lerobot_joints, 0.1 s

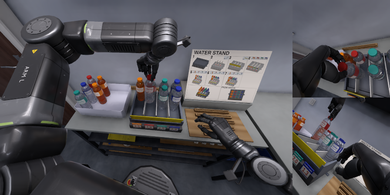R joints 55 76 -88 135 -55 -23 117, 387 -133 150, 52 49 -71, 52 48 71, 16, tips 15 31 124, 24 62 126, 6 62 126, -10 40 66, -21 39 60. L joints 115 29 -96 106 77 -108 115, 477 139 296, -1 1 -100, -72 -70 0, 22, tips 15 -28 124, 24 -65 126, 6 -65 125, -10 -42 56, -22 -42 51. Torso joints 277. Base. Head 19 45. Camera 95 24 586, 63 23 -74, 32 -95 -2
{"right_j1.pos": 54.6, "right_j2.pos": 76.4, "right_j3.pos": -88.1, "right_j4.pos": 135.5, "right_j5.pos": -54.8, "right_j6.pos": -22.7, "right_j7.pos": 117.2, "right_grip.pos": 16, "right_thumb_x.pos": 15.0, "right_thumb_y.pos": 31.4, "right_thumb_z.pos": 124.4, "right_index_x.pos": 23.7, "right_index_y.pos": 61.9, "right_index_z.pos": 125.9, "right_middle_x.pos": 6.2, "right_middle_y.pos": 62.1, "right_middle_z.pos": 125.7, "right_ring_x.pos": -9.8, "right_ring_y.pos": 40.3, "right_ring_z.pos": 66.2, "right_little_x.pos": -20.9, "right_little_y.pos": 39.5, "right_little_z.pos": 59.6, "left_j1.pos": 115.5, "left_j2.pos": 29.2, "left_j3.pos": -95.9, "left_j4.pos": 106.3, "left_j5.pos": 77.2, "left_j6.pos": -107.6, "left_j7.pos": 114.7, "left_grip.pos": 23, "left_thumb_x.pos": 14.6, "left_thumb_y.pos": -28.3, "left_thumb_z.pos": 124.2, "left_index_x.pos": 23.7, "left_index_y.pos": -64.6, "left_index_z.pos": 125.9, "left_middle_x.pos": 6.2, "left_middle_y.pos": -65.4, "left_middle_z.pos": 125.4, "left_ring_x.pos": -10.4, "left_ring_y.pos": -42.4, "left_ring_z.pos": 56.1, "left_little_x.pos": -21.9, "left_little_y.pos": -41.6, "left_little_z.pos": 50.7, "t1.pos": 276.9, "forward.pos": 0.0, "left.pos": 0.0, "turn_left.pos": 0.0, "pan.pos": 18.7, "tilt.pos": 44.9}

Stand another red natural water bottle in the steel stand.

{"right_j1.pos": 54.6, "right_j2.pos": 76.4, "right_j3.pos": -88.1, "right_j4.pos": 135.4, "right_j5.pos": -55.0, "right_j6.pos": -22.7, "right_j7.pos": 117.3, "right_grip.pos": 16, "right_thumb_x.pos": 15.0, "right_thumb_y.pos": 31.0, "right_thumb_z.pos": 124.2, "right_index_x.pos": 23.7, "right_index_y.pos": 62.0, "right_index_z.pos": 125.9, "right_middle_x.pos": 6.2, "right_middle_y.pos": 62.0, "right_middle_z.pos": 125.8, "right_ring_x.pos": -9.8, "right_ring_y.pos": 39.7, "right_ring_z.pos": 66.1, "right_little_x.pos": -20.6, "right_little_y.pos": 39.5, "right_little_z.pos": 59.6, "left_j1.pos": 116.8, "left_j2.pos": 27.1, "left_j3.pos": -102.7, "left_j4.pos": 105.1, "left_j5.pos": 78.2, "left_j6.pos": -102.2, "left_j7.pos": 118.9, "left_grip.pos": 7, "left_thumb_x.pos": 18.0, "left_thumb_y.pos": -58.8, "left_thumb_z.pos": 112.2, "left_index_x.pos": 21.4, "left_index_y.pos": -48.4, "left_index_z.pos": 119.7, "left_middle_x.pos": 5.6, "left_middle_y.pos": -50.7, "left_middle_z.pos": 118.5, "left_ring_x.pos": -10.6, "left_ring_y.pos": -42.6, "left_ring_z.pos": 55.8, "left_little_x.pos": -21.3, "left_little_y.pos": -41.1, "left_little_z.pos": 51.6, "t1.pos": 277.4, "forward.pos": 0.0, "left.pos": 0.0, "turn_left.pos": 0.0, "pan.pos": 18.6, "tilt.pos": 44.8}
